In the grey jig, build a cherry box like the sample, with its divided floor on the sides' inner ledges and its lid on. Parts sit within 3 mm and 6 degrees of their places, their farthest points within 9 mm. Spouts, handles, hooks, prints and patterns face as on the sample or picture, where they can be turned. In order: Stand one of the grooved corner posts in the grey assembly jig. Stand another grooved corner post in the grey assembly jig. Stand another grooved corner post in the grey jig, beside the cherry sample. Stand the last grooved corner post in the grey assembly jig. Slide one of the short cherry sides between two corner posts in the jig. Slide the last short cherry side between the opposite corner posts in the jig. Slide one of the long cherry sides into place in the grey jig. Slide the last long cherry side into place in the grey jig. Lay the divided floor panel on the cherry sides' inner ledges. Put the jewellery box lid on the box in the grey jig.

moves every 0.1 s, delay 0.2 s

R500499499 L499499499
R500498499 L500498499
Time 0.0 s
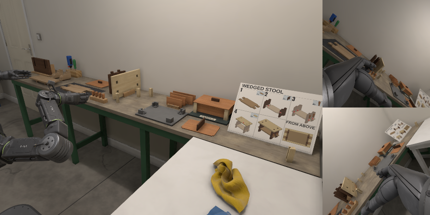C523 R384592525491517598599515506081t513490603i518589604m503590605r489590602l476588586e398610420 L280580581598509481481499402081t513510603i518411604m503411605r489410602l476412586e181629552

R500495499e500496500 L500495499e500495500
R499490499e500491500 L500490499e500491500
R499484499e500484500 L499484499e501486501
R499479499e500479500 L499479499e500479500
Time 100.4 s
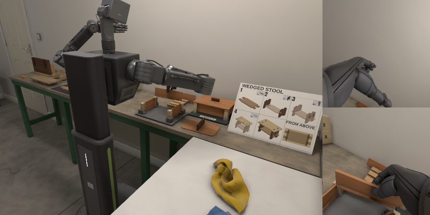C523 R511613600476595521557496582003t512531605i519545606m504548606r492534556l482533550e552575509 L435511635598509480480499402081t513510603i518411604m503411605r489410602l476412586e336560606

R499501499500503500500
R499503499499506500500
R499504499499508500500
R499505499498509500500
R499505499498509501500e497500510
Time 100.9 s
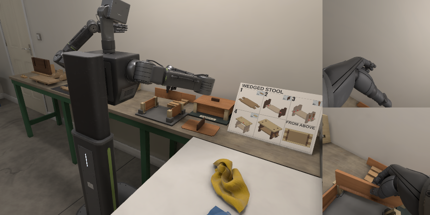C523 R511613600477595522561497580003t512531605i519545606m504548606r492534556l482533550e552575510 L435511635598509480480499402081t513510603i518411604m503411605r489410602l476412586e336560606

R499505499498509501500e498497510
R500503499499507500500e499496508
hold
hold
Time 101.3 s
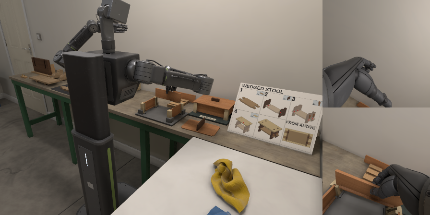C523 R510615600478595522568499574003t512531605i519545606m504548606r492534556l482533550e551575513 L435511635598509480480499402081t513510603i518411604m503411605r489410602l476412586e336561606

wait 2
R500500498
R500501498500501501500e501495501
R500502498e501493502
R500504498e501492502
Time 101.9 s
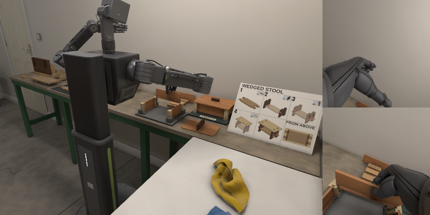C523 R511615600479595522569499572003t512531605i519545606m504548606r492534556l482533550e551575513 L435511635598509480480499402081t513510603i518411604m503411605r489410602l476412586e336560606

R500505499
R500506499
hold
hold
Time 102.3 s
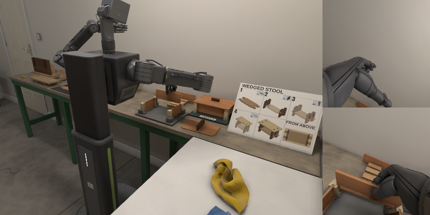C523 R510617600478595522570499572003t512531605i519545606m504548606r492534556l482533550e552573513 L434511635598509480480499402081t513510603i518411604m503411605r489410602l476412586e336561606

hold
hold
hold
hold
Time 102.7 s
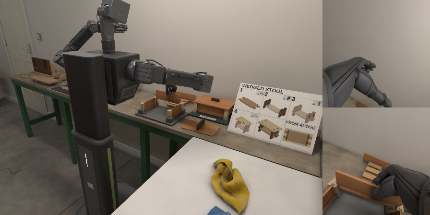C523 R510618600478595522570499572003t511531605i519545606m504548606r492534556l482533550e552573514 L435511635598509480480499402081t513510603i518411604m503411605r489410602l476412586e336561606

R500504498t502510497i500496498m501496498
R500509499t504526489i498488495m501488494r500500498l500500498
R500515499t507539477i496481490m500482489
R501518499t507542471i495478488m499479487r500500497l501500498
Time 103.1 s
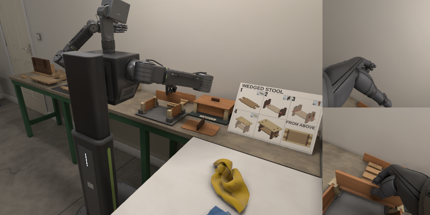C523 R510618600478595522569499572002t512532605i519545605m505548605r492534555l482533550e551574514 L434511635598509480480499402081t513510603i518411604m503411605r489410602l476412586e336561606

R500519500i495477487l501501498
R499518500m498479487r500500498
R499514500r500500498l500500498
R501509498499500500500t507540472r500500498l500500498
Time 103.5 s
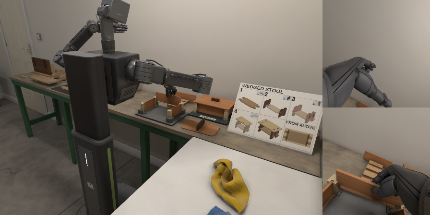C523 R510623600478595522569499572000t512533604i520545605m505548605r492534553l483533547e551576514 L434511635598509480480499402081t513510603i518411604m503411605r489410602l476412586e336561606

hold
Rr499500498l500500498
R498503501
Rr500500498l500501498
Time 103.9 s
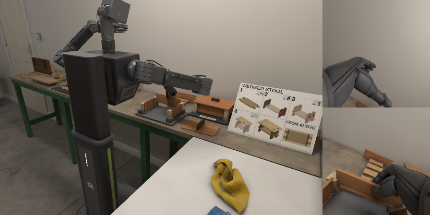C523 R511625599478595522570500572000t511534604i520545605m505548605r492534550l482533545e551577513 L435511634598509480480499402081t513510603i518411604m503411605r489410602l476412586e336561606

hold
R498506501
R498510501r500501499l500501499
R498514501
R498517501
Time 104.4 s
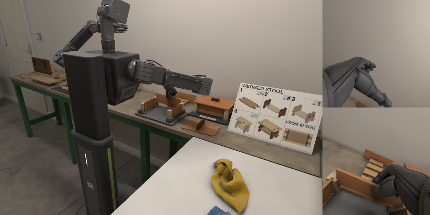C523 R511625600478595522570499572000t511534604i520545605m505548605r492534548l482534543e551577513 L435510634598509480480499402081t513510603i518411604m503411605r489410602l476412586e336561606

R501516499
R501520498t508540472r499501499e498506501
R499517500
R499515501
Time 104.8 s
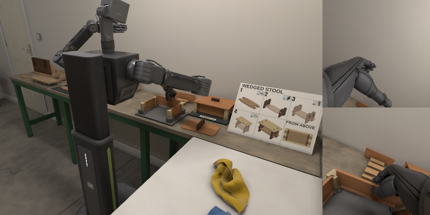C523 R511629600478595522569499572000t511533604i520545605m505547605r492535548l482535543e550580513 L434510634598509480480499402081t513510603i518411604m503411605r489410602l476412586e336561606

R500509499
hold
hold
R500505500
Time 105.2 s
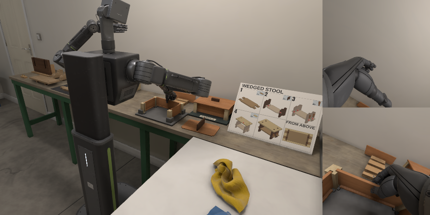C523 R510633600478595522569499572000t512533604i520545605m505547605r491536547l482535542e550580513 L434510634598509480480499402081t513510603i518411604m503411605r489410602l476412586e336560606

hold
hold
R500506500t509541472i494477487r500501500
R500507500
R500508500
R500509500
Rt508541471i494478488
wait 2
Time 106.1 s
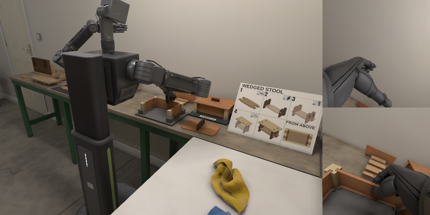C523 R510633600478595522569499572000t512533604i520545605m505547605r491536547l482535542e550581513 L434510634598509480480499402081t513510603i518411604m503411605r489410602l476412586e336560606

R500506499
R500503499500500500500
R499501499
R499500499
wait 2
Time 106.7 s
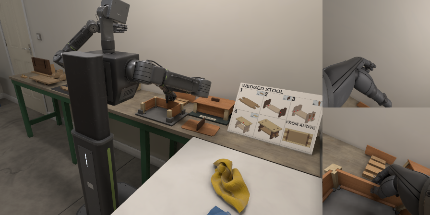C523 R510633600478595522569499572000t512533604i521545605m505547605r491536547l482535542e550581513 L435511635598509480480499402081t513510603i518411604m503411605r489410602l476412586e336560606

hold
Rt506533481i495483492m499484491
R500501499t502512496i498494498m500494498
Rt500499500i500501500m501500500
Rt500499500i500501500m501501500
R504501496501499501500t500499500i500502500m500502500
R510500492501497500500t500499499i500502499m499502499
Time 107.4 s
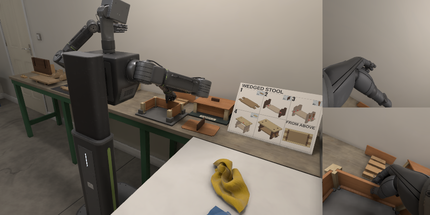C523 R510633600478595522569499572004t511531605i521546606m506548606r491536547l482535542e550581513 L435511635598509480480499402081t513510603i518411604m503411605r489410602l476412586e336560606

R519498487502495500500t500495499i500506499m499505499r500499501l500499501
R526497482502492500500t501491499i500509499m500508499r500500503l501498502
R531497479502491500500t501492500i500507500m500506500r500499504l500499504
R532497478502490500500t501496501m500502501r500497504l500499503
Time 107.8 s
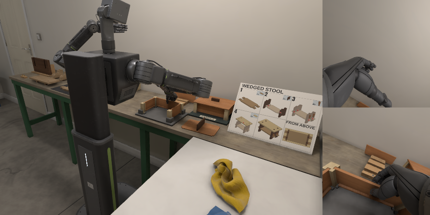C523 R514633597477595522566498575013t511527604i521552605m505553605r491536548l482534543e551579507 L434511635598509480480499402081t513510603i518411604m503411605r489410602l476412586e336560606

R528498481502492500500r500498504l500499505e507484467
R522498484502493500500i499500500r500499504
R514498490
hold
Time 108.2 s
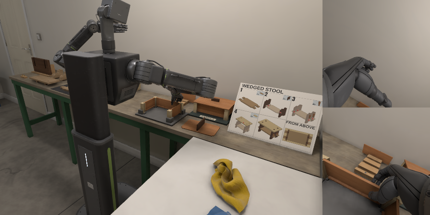C523 R522632592475594522559497580021t512522605i521555605m505556605r491533553l482533548e554574496 L435510635598509480480499402081t513510603i518411604m503411605r489410602l476412586e336561606

Rr500500501
Rl500500501
hold
hold
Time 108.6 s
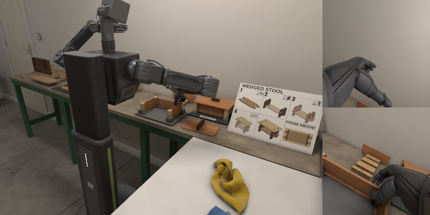C523 R525632590474594522557496582020t512523605i520555605m505555606r491534555l482532550e554573494 L435511635598509480480499402081t513510603i518411604m503411605r489410602l476412586e336561606

R500499499500500499500t500507500i500496501m500494500
hold
Rt500507500i500495500m500494500
Rt500506499i500493499m500494499
Rt500506499i500493499m500494499
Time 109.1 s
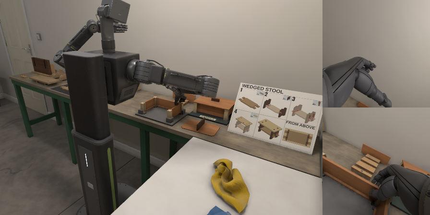C523 R525632590475594522557496582010t512529605i520552606m505550606r491534555l482532550e554573494 L435511635598509480480499402081t513510603i518411604m503411605r489410602l476412586e336561606

Rt500502500m500495500
R500502499m500499500
R499505500t502518493i498493497m499493496r500500499l501501499
R499507500t505534482i497486493m499486491r500500497l501500498
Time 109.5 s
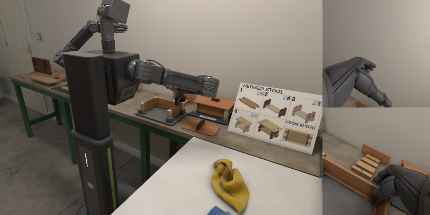C523 R525632590475594522557496582005t512529605i520547605m505546606r491534555l482532550e554573494 L435511635598509480480499402081t513510603i518411604m503411605r489410602l476412586e336561606

R499507500t507542471i496480489m498481487
R500507500t507540472l501500498
R500506500i495480489m499480487r500500498l501500498
R500506500r500500498
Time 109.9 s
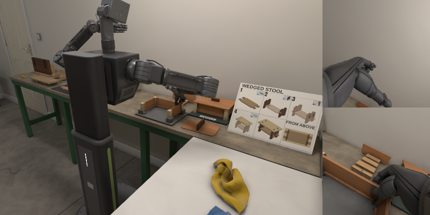C523 R525633590475594522557496582000t513533604i519546605m505546605r491534553l482533548e554574494 L434510634598509480480499402081t513510603i518411604m503411605r489410602l476412586e336561606

Rt506539473r500500498l500500498
hold
Rm498481488r500500498l500500498
hold
R500507500
R500508500r500501498l500501499
R500509500
R500510500
hold
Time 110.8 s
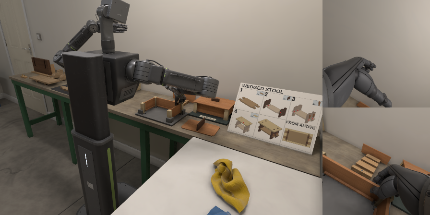C523 R525633590475594523557495582000t513533604i520546605m505545604r492534548l482534544e554574494 L434510634598509480480499402081t513510603i518411604m503411605r489410602l476412586e336561606

Rr500501499l500501499
hold
hold
R500510500
R500512500
R500513500
R500514500
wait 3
